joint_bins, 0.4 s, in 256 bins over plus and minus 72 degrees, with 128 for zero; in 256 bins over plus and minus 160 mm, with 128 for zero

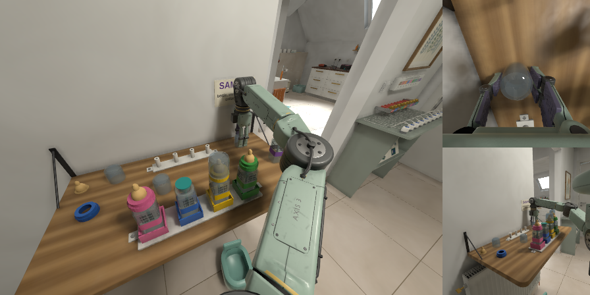R joints 20 107 -84 58 -79 103 97, 852 116 30, 1 0 -100, -83 -55 -1, 53. Torso joints 620. Base. Camera 240 26 407, 79 24 -57, 29 -96 0

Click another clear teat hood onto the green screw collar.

137 134 134 141 134 133 135 112 128 128 128 128
